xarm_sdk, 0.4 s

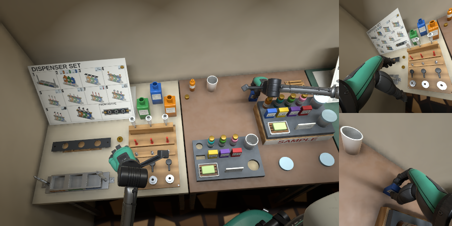R 597 -356 53, 0 0 -100, 82 -57 0, 13, tips 15 33 124, 23 61 126, 7 62 125, -10 40 61, -21 39 55. L 538 295 242, 1 1 -100, -100 0 -1, 96, tips 15 12 123, 21 -106 124, 4 -106 125, -13 -107 122, -28 -104 102. Base. Camera 216 294 1056, 45 -23 -87, -53 -84 -6
right.set_servo_cartesian([597.1, -356.4, 53.2, -179.9, 0.1, 55.1])
right.set_gripper_position(118)
right.move_thumb(15.3, 32.9, 123.9)
right.move_index(23.5, 61.0, 125.5)
right.move_middle(6.7, 61.5, 125.4)
right.move_ring(-9.5, 39.8, 60.8)
right.move_little(-20.5, 39.3, 54.8)
left.set_servo_cartesian([538.4, 295.4, 241.5, -179.6, 0.4, -90.0])
left.set_gripper_position(850)
left.move_thumb(15.1, 12.0, 123.1)
left.move_index(21.1, -105.7, 124.2)
left.move_middle(4.0, -106.2, 125.3)
left.move_ring(-12.5, -106.9, 121.5)
left.move_little(-28.1, -104.4, 102.2)
base.move(0.0, 0.0, 0.0)

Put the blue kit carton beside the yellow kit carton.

right.set_servo_cartesian([594.7, -347.4, 92.2, -179.8, 0.2, 55.3])
right.set_gripper_position(0)
right.move_thumb(16.3, 44.9, 120.2)
right.move_index(22.6, 54.7, 123.6)
right.move_middle(6.3, 56.5, 123.3)
right.move_ring(-9.5, 40.8, 57.5)
right.move_little(-20.9, 40.4, 51.9)
left.set_servo_cartesian([538.4, 295.5, 241.5, -179.6, 0.4, -90.0])
